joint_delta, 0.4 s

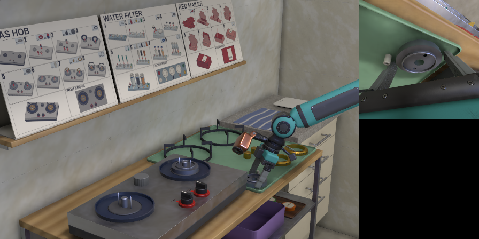R joints -24 -6 123 7 39 -15, 592 253 21, 34 23 -91, -56 83 0, 104. Camera -75 1906 831, 49 -81 -31, -86 -51 0

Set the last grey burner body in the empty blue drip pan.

R500500500500501500478
